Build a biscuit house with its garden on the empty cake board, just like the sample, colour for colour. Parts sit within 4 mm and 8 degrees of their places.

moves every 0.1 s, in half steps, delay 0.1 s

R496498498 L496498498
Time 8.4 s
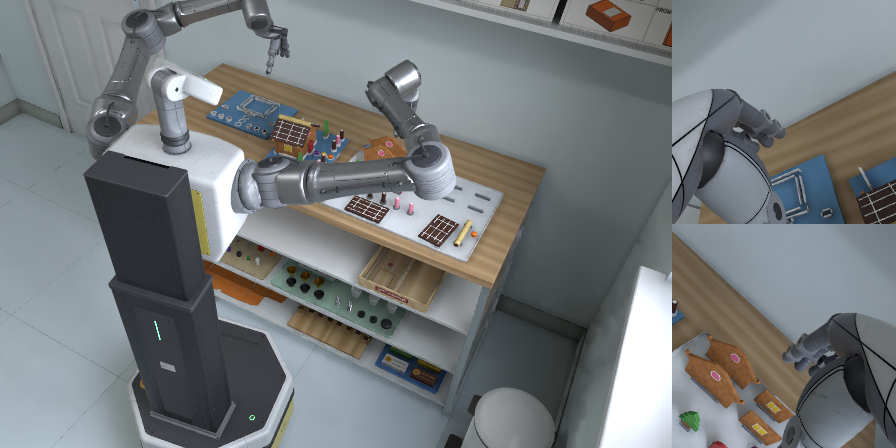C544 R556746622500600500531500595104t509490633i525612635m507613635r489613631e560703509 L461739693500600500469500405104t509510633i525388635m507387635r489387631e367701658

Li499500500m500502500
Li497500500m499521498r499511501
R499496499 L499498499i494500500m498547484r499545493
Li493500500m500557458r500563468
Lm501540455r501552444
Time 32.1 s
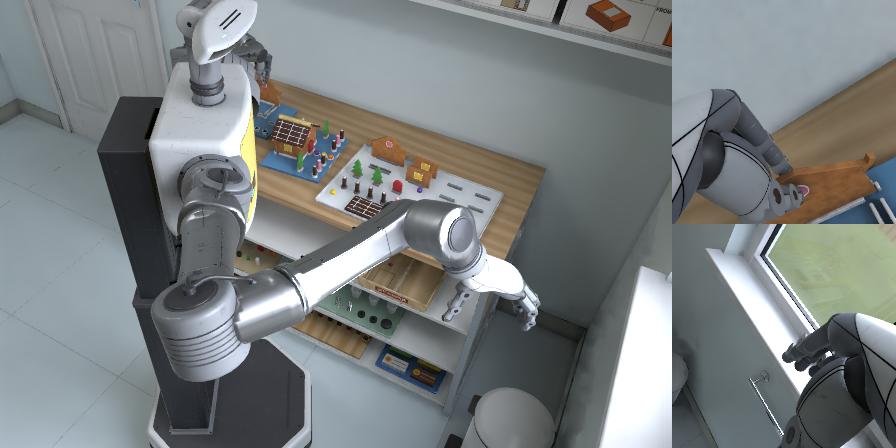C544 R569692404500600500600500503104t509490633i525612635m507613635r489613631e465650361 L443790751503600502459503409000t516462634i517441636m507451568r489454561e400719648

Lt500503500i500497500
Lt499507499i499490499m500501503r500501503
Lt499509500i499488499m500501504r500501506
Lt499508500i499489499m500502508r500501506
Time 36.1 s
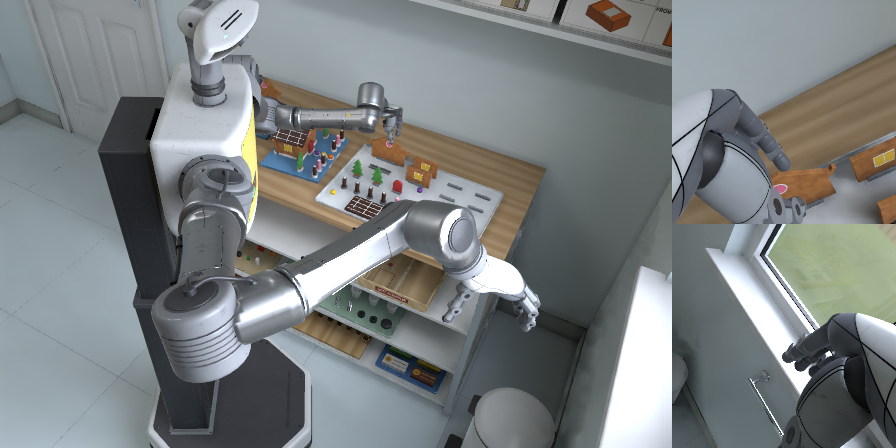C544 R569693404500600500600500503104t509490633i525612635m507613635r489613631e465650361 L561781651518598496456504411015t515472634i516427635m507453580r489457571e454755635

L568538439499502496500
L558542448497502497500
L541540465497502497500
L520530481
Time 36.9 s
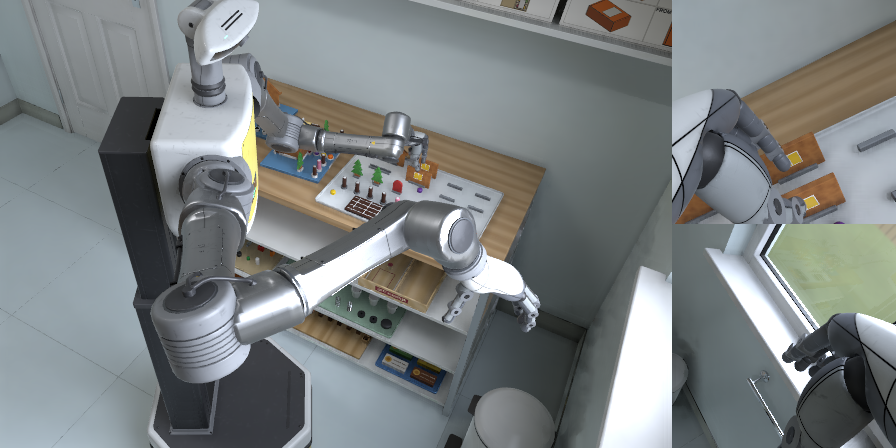C544 R569693404500600500600500503104t509490633i525612635m507613635r489613631e464650361 L580794634520598494454504411015t515472634i516427635m507453580r489457571e470760623

hold
hold
hold
L497498503
hold
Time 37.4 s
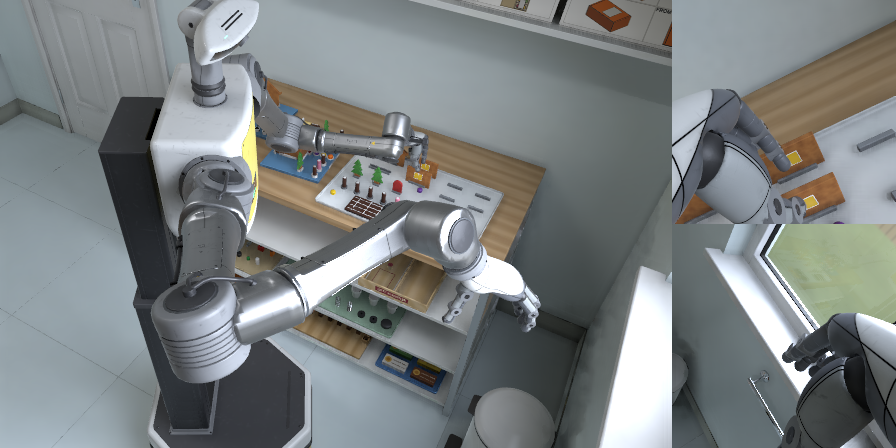C544 R569693403500600500600500503104t509490633i525612635m507613635r489613631e464650361 L580794634520598494454504411015t515472634i516427635m507453580r489457571e470760623

L497500503
hold
hold
L499518501501500499500
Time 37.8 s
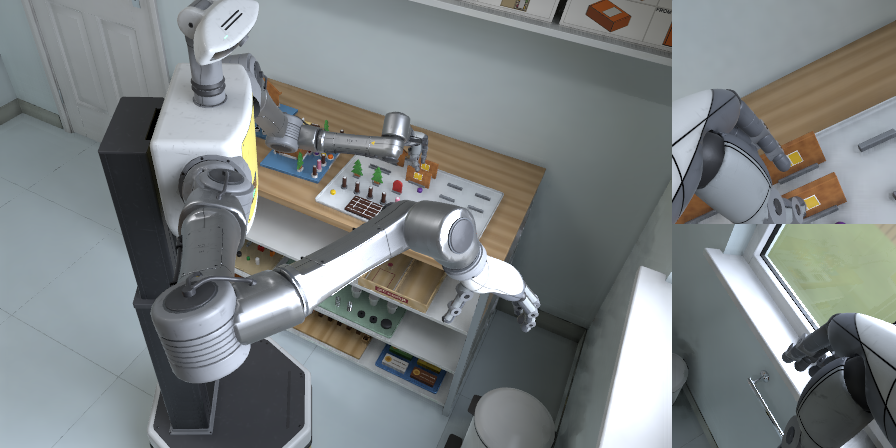C544 R569693404500600500600500503104t509490633i525612635m507613635r489613631e464650361 L580794635520598494454504411015t515472634i516427635m507453580r489457571e470760623

L499538501
L497538500
L497526500e497502497
L497512500
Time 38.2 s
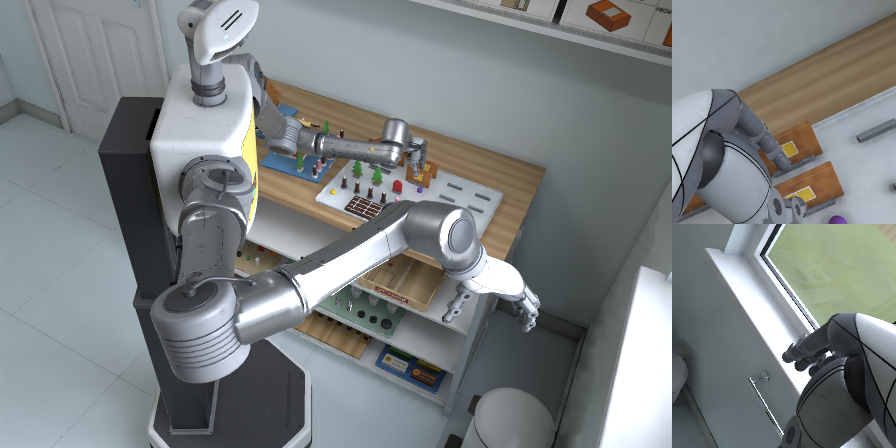C544 R569693404500600500600500503104t509490633i525612635m507613635r489613631e464650361 L580800635520598495454505411015t515472634i516427635m507453580r489457571e469762621

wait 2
L499498501
hold
Lt501497500i500504500
hold
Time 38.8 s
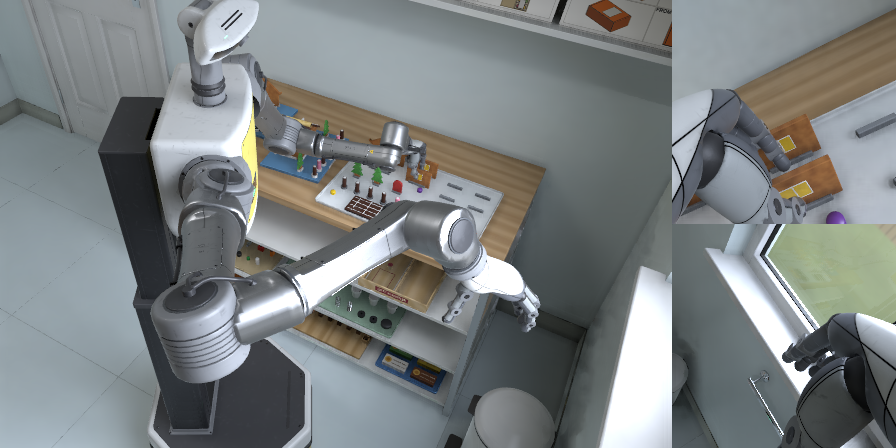C544 R569693403500600500600500503104t509490633i525612635m507613635r489613631e464650361 L580802635521598495454505411015t515472634i516427635m507453580r489457571e469762622

Lt500497500i500504500
Lt500497500i500504500
Li500504500
Lt500497500i500504500
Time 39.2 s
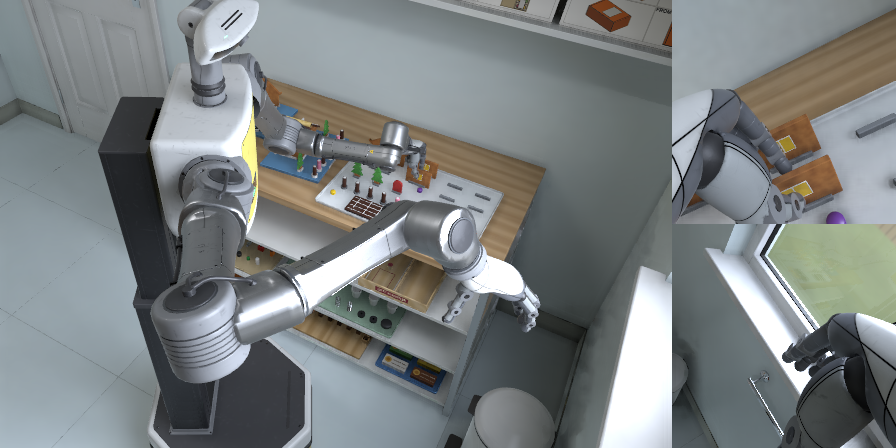C544 R569693404500600500600500503104t509490633i525612635m507613635r489613631e464650361 L580802635521598495454505411009t516468634i517433635m507453580r489457571e469762622

Li500504500
Lt500497500i500504500
Lt500497500i500505500
Li501505500
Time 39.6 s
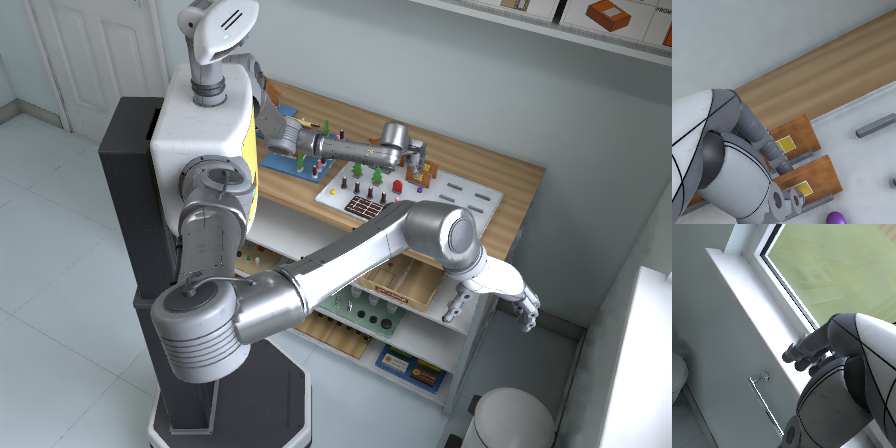C544 R569693404500600500600500503104t509490633i525612635m507613635r489613631e464650361 L580802635521598495454505411003t516465634i517438636m507453580r489457571e469762622

Lt501497501i501505500
Li501505500
Lt500501500i500503500
Lt500496498i500505498m500500499r500500499
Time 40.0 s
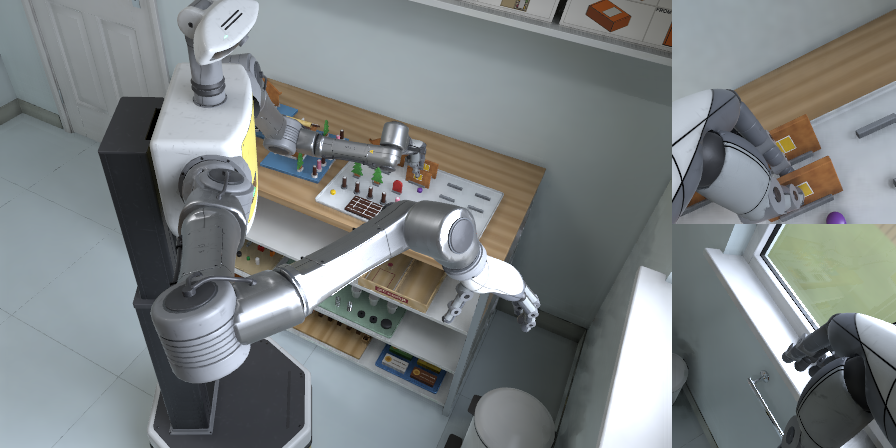C544 R569693404500600500600500503104t509490633i525612635m507613635r489613631e464650361 L580802635521598495454505411000t516463635i518442636m507453580r489457571e469762622

Lt501491497i501508496m500500497r500500497
L499498501t501487496i502510496m500500496
L499488501t501488496r500500497
L497478500t501489497m500500497r500500497
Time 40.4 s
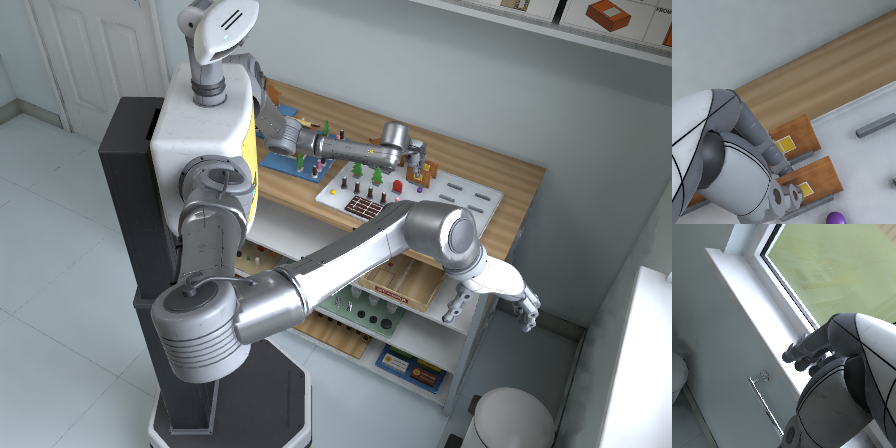C544 R569693404500600500600500503104t509490633i525612635m507613635r489613631e464650361 L580802635521598495454505411000t517461634i518443635m507453577r489457569e469762622

L497470500t501490497i502511496m500500497r500500497
L499470501t501490497m500500497r500499497
L499480501t501490497m500500497r500499497
hold
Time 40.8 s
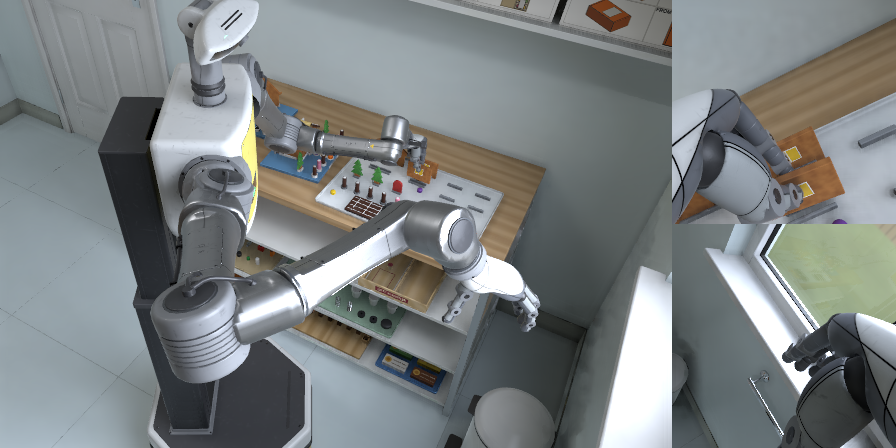C544 R569693403500600500600500503104t509490633i525612635m507613635r489613631e464650361 L580796635521598495454505411000t517461634i519443636m507453573r489456565e469761623

Lt501490497m500500497r500499497
hold
L494496503t501490497m500499497r500499498
L478480515500494500500
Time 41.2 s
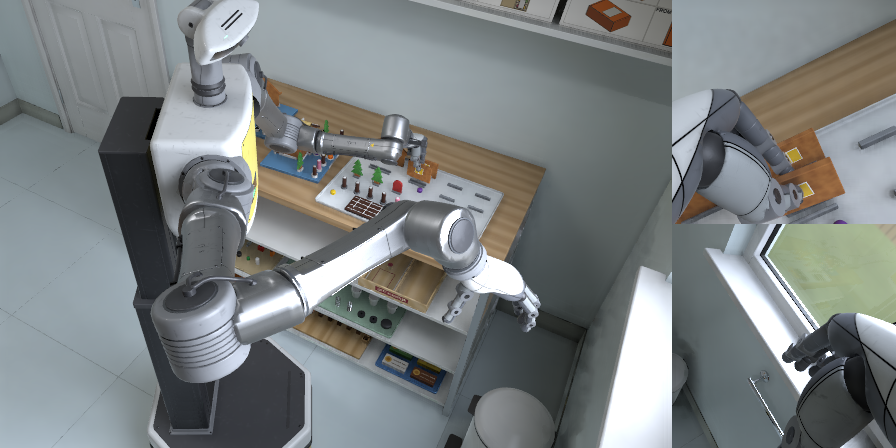C544 R569693404500600500600500503104t509490633i525612635m507613635r489613631e464650361 L579796635521598495454505411000t517461634i519443636m507453570r489455561e469761623

L458464528500488500500t501490497r500498499
L438452542500482500500e464492523
L422448554500476500500e457490527
L417448558500474500500
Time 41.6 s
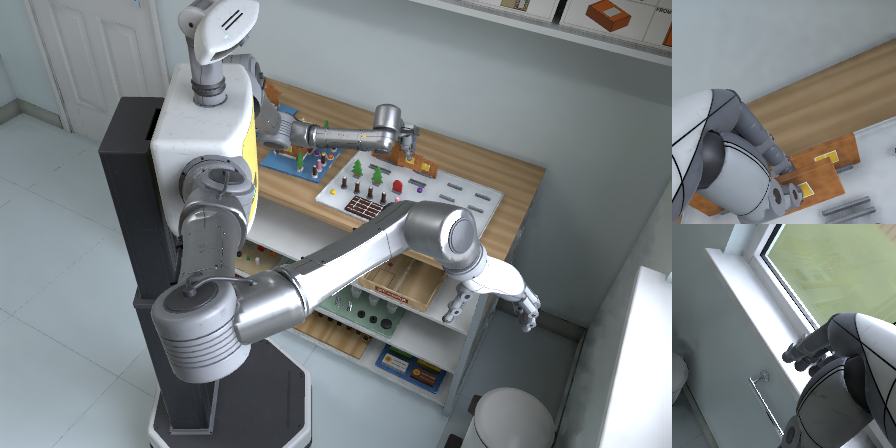C544 R569693404500600500600500503104t509490633i525612635m507613635r489613631e464650361 L569788642522598497464505407000t517461634i519443636m507452568r489453560e464760626

L417448558500474500500
L417448558500474503500
L417448558500476503500
L413456559500474503500e457486521
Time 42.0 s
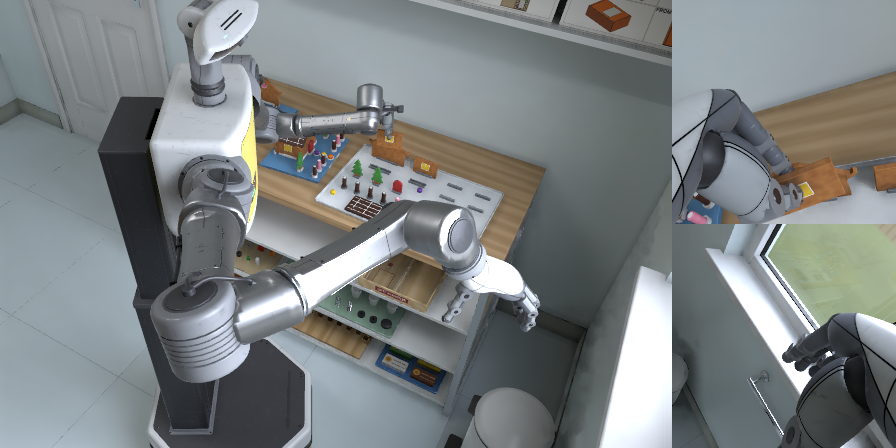C544 R569693404500600500600500503104t509490633i525612635m507613635r489613631e465650361 L552777654522598501482505402000t517461634i519443636m507452568r489453560e453759630

L410466562501472501500e453486517
L409480564501472501500e449492510
L406492563500472503500e446494504
L405498565500470503500e446494501
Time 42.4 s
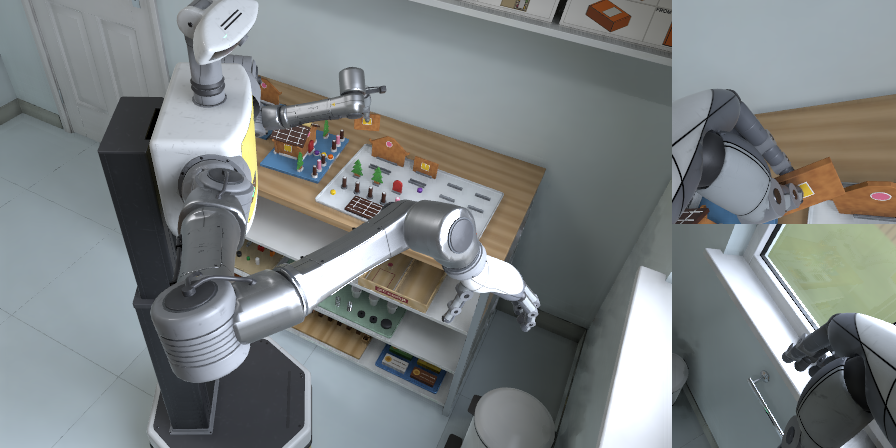C544 R569693404500600500600500503104t509490633i525612635m507613635r489613631e465650361 L533771668521598505502505400000t517461634i519443636m507452568r489453560e442756633

L407498565501470501500e449494498
L406498566501472501500e452494498
L405498565501472501500e453494497
L406498563501470501500e456492497
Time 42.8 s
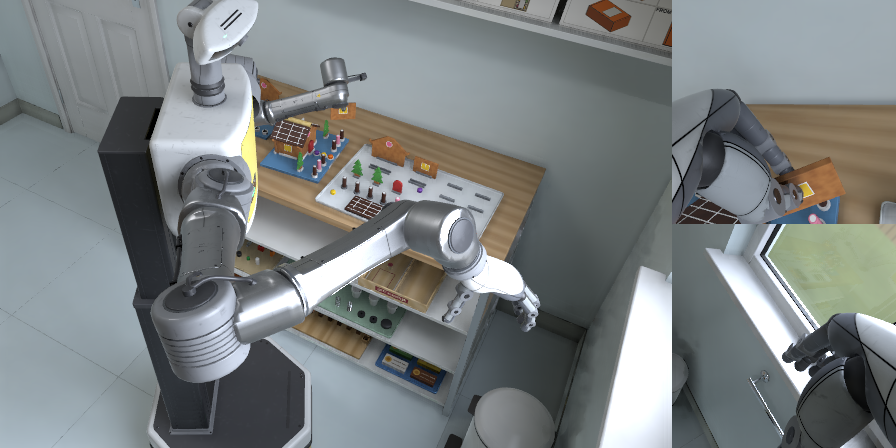C544 R569693404500600500600500503104t509490633i525612635m507613635r489613631e465650361 L513770682519598509523505403000t517461634i519443636m507452568r489453560e430755633

L406498563501470501500e460490499
L406498563500472503500e463490499
L406498563500472503500e467490500
L407498565501470501500e470488500
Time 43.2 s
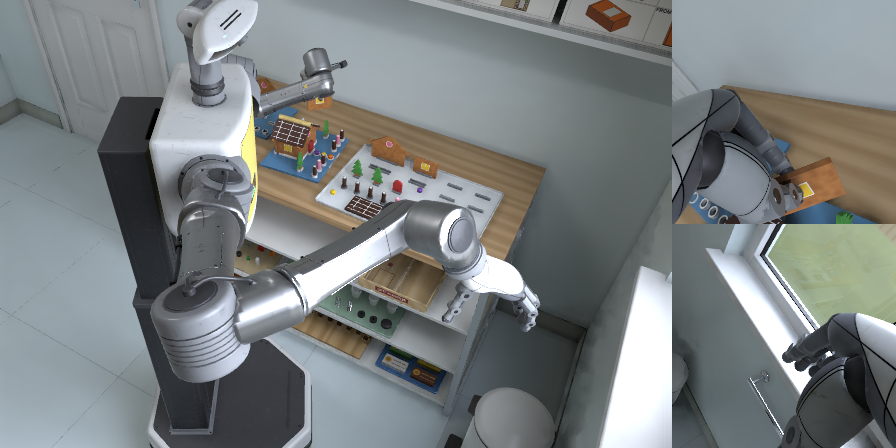C544 R569693404500600500600500503104t509490633i525612635m507613635r489613631e465650361 L493770696516598513543504410000t517461634i519443636m507452568r489453560e420753632

L407498565501470501500e473488501
L407496565501472501500e476486503
L406496563501472501500e479486506
L406496563501472501500e483484508
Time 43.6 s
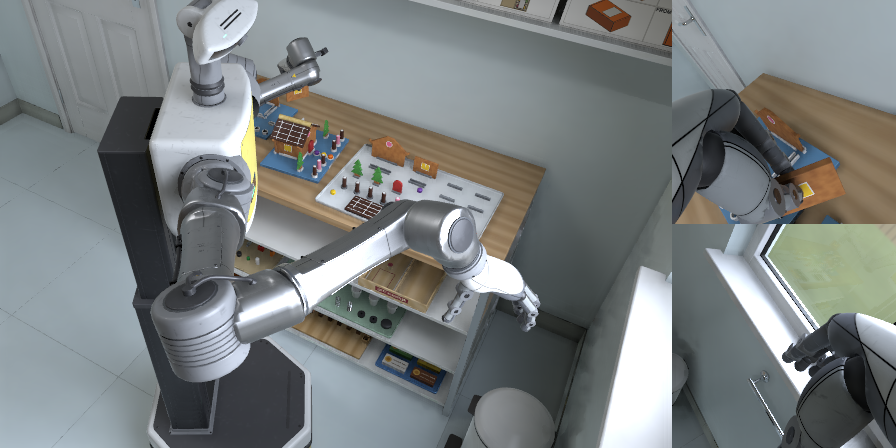C544 R569693404500600500600500503104t509490633i525612635m507613635r489613631e465650361 L473769710513598516561505421000t517461634i519443636m507452568r489453560e414750632

L406498563501472501500e485482511
L407498565501470501500e490480515
L407496565501470501500e492480518
L407496565501472501500e497476520
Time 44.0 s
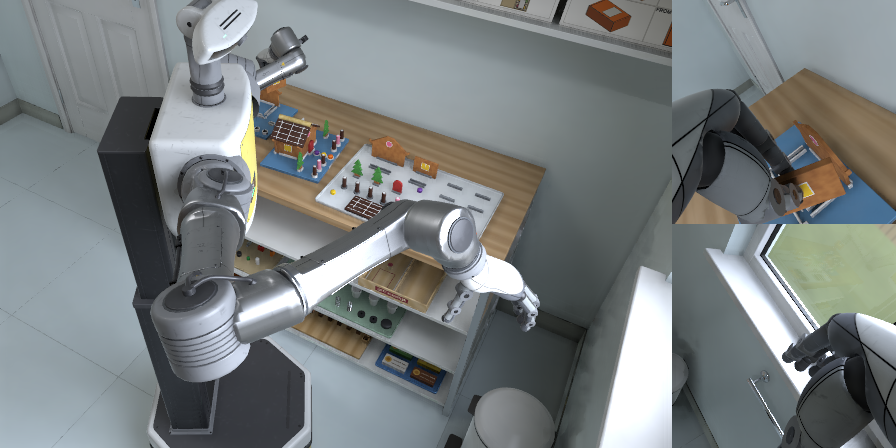C544 R569693404500600500600500503104t509490633i525612635m507613635r489613631e465650361 L453769724509598518576504435000t517461634i519443636m507452568r489453560e411747635

L407496565501472501500e499474523
L407498562501472501500e502472526
L410506559501472501500e506472527
L428524549503478503500
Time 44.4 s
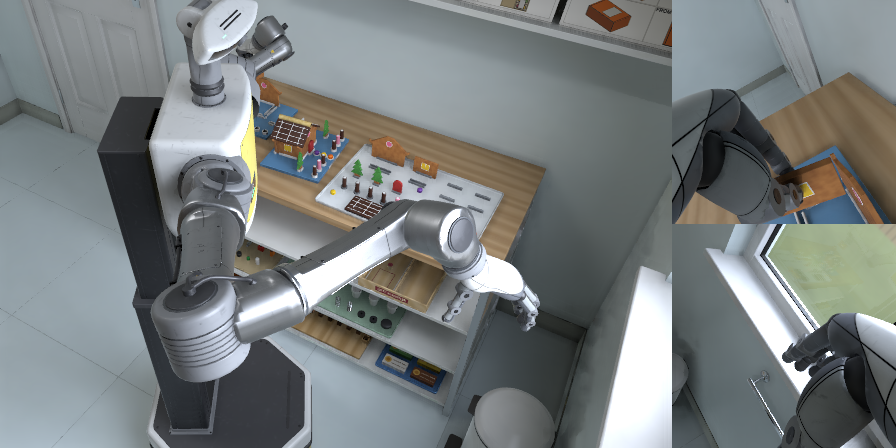C544 R569693404500600500600500503104t509490633i525612635m507613635r489613631e465650361 L433769738505598518588504452000t517461634i519443636m507452568r489453560e411741640

L449540534504484502500
L473538518
L489526505501496501500
L497514500
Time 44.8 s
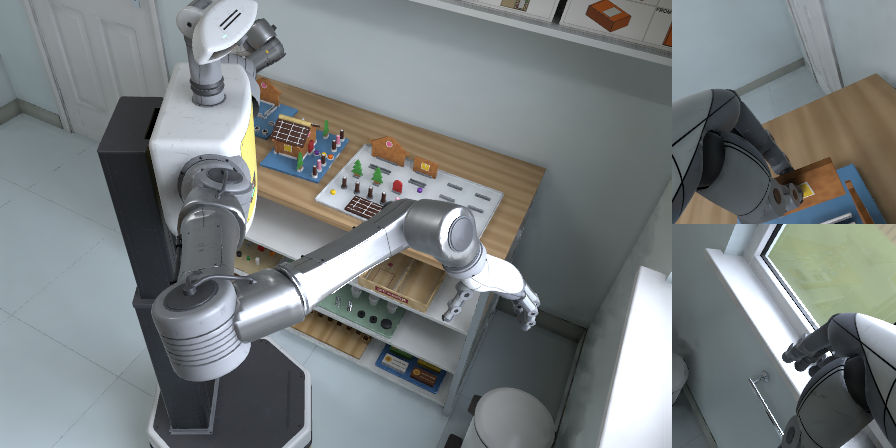C544 R569692404500600500600500503104t509490633i525612635m507613635r489613631e465650361 L424777745503598519592505461000t517461634i519443636m507452568r489453560e413739643

hold
hold
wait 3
L497498497
hold
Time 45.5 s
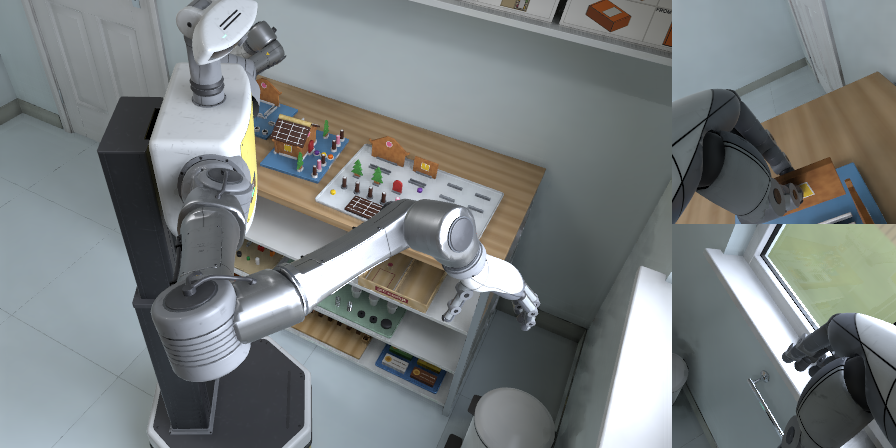C544 R569692404500600500600500503104t509490633i525612635m507613635r489613631e465650361 L424778745502598520592506462000t517461634i519443636m507452568r489453560e414739642

Lt503490497
L499496499
Lt503490497
L499502499t503490497
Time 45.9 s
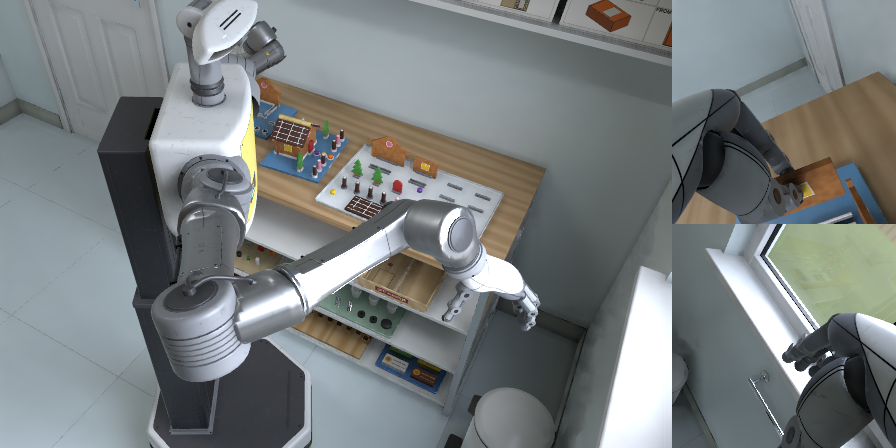C544 R569692404500600500600500503104t509490633i525612635m507613635r489613631e465650361 L424778744502598520592506462000t517461634i519443636m507452568r489453560e414739642

L500528500t503490497
L503556500503498500500t503490497
L501570501t504490497
L500570500t504490497
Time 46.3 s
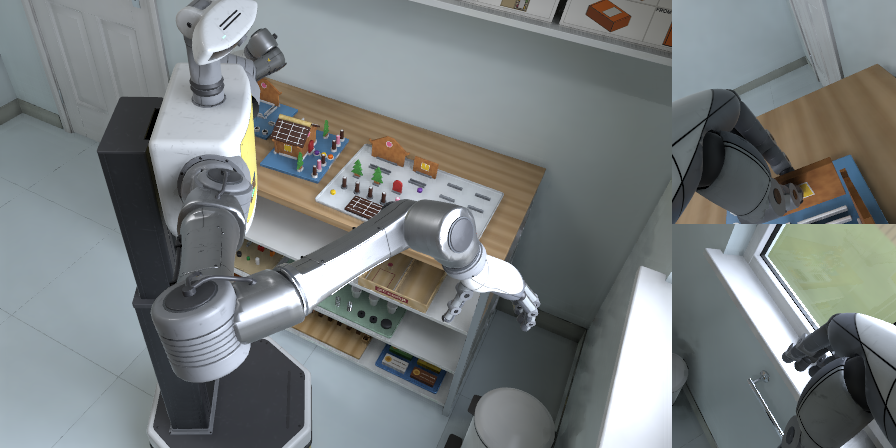C544 R569693404500600500600500503104t509490633i525612635m507613635r489613631e465650361 L424786745502598521593506463000t517461634i519443636m507452568r489453560e416741642

L499554501500500500500t504490497
L500536503t504490497e513502502
L500522500t504490497e506498503
L499514499t504490497
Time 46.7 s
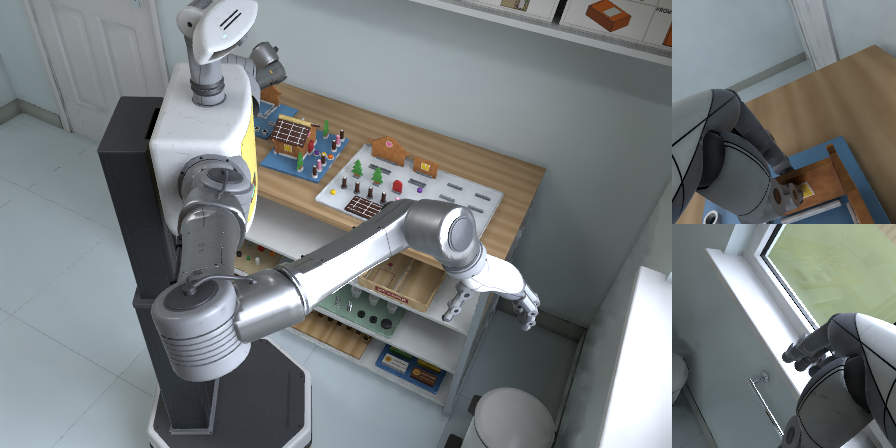C544 R569692404500600500600500503104t509490633i525612635m507613635r489613631e465650361 L424797746501598520593506463000t517461634i519443636m507452568r489453560e420744641

R497500497 Lt504490497
Lt504490497
Lt504490497
Lt504490497
L499500499t503492498i501508497
L499504499t501497499i500503499
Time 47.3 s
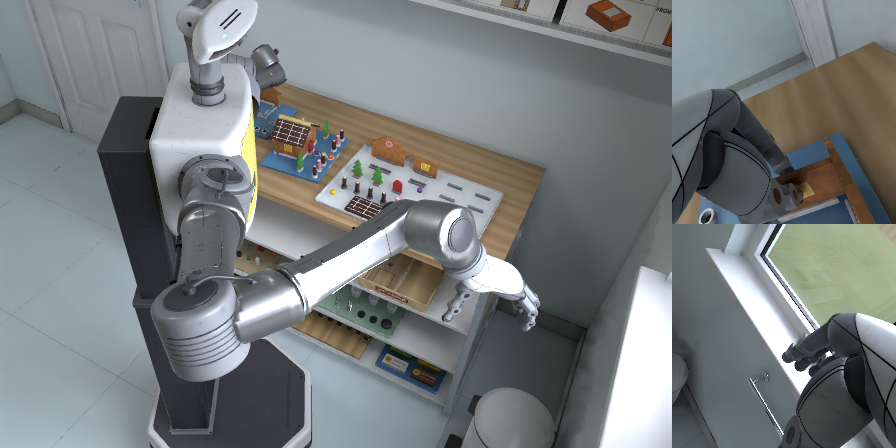C544 R569693404500600500600500503104t509490633i525612635m507613635r489613631e465650361 L424799746502598520593506463000t517461634i519443636m507452568r489453560e420744641

L499506499t500501500i500499500
L499504499
Lt500501500i500499500
hold
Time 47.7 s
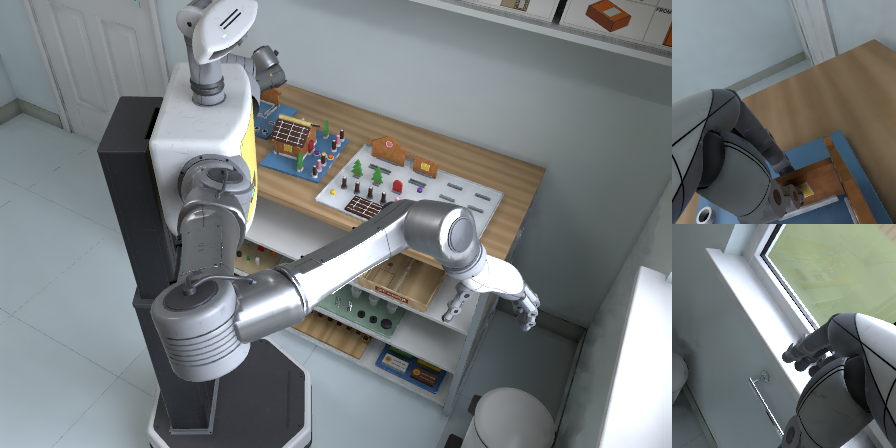C544 R569693404500600500600500503104t509490633i525612635m507613635r489613631e465650361 L424800745502598520593506463000t516463634i519441636m507452568r489453560e421744641

Lt500503500i500497500
Lt499506500i499492500m500501503r500502503
Lt498509500i498488500m500503505r500503507
Lt499508500i498489500m500501507r500503507
